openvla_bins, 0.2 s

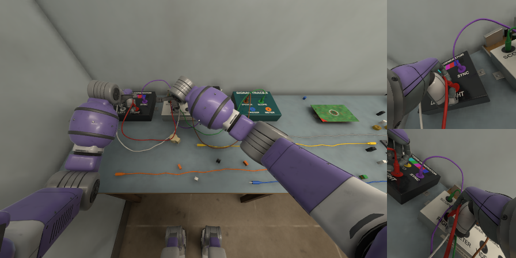R -88 -106 639, -8 55 83, -21 -83 52, 8, tips 17 31 106, 18 64 107, 6 43 74, -10 40 64. L -291 -106 638, 1 52 85, 22 83 -51, 8, tips 18 -30 107, 18 -64 107, 7 -43 71, -10 -41 64. Base. Head 0 55. Camera 1325, 0 -57 -82

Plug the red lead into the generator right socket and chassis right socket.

127 125 124 131 136 125 30 128 130 128 128 128 128 128 128 128 128 128 128 128 125 125 127 125 128 28 128 127 127 128 128 128 127 128 132 128 128 128 128 128 128 128 128
